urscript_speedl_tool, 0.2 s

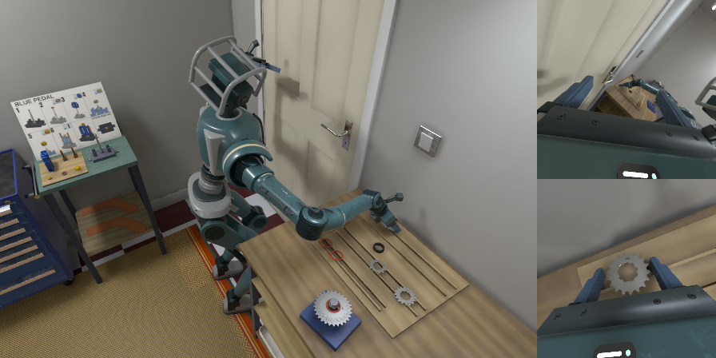R 477 1032 920, 57 80 18, 35 -4 -93, 77. L 5 654 1525, 79 7 -61, -53 -42 -74, 110. Base. Camera 1063, -1 66 75, 100 1 0

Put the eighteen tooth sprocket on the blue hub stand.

speedl(in_tool([0.000, 0.000, 0.000, 0.00, 0.00, 0.00]), a=5) # right
rq_move(100) # right
speedl(in_tool([0.000, 0.000, 0.000, 0.00, 0.00, 0.00]), a=5) # left
rq_move(0) # left
set_base([0.000, 0.000, 0.00])
